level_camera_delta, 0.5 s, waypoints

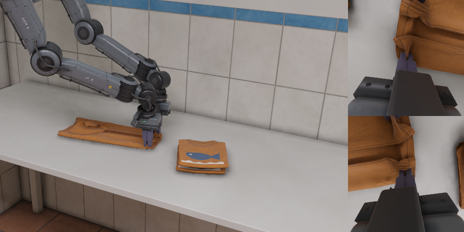R -71 728 1530, 4 99 14, 97 -1 -25, 5. L -42 730 1650, -3 99 -14, -97 1 25, 5. Base. Camera 1552, 1 37 93, 100 -4 0

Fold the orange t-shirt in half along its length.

R490461502499500496495 L490461503499500496495 B500500500
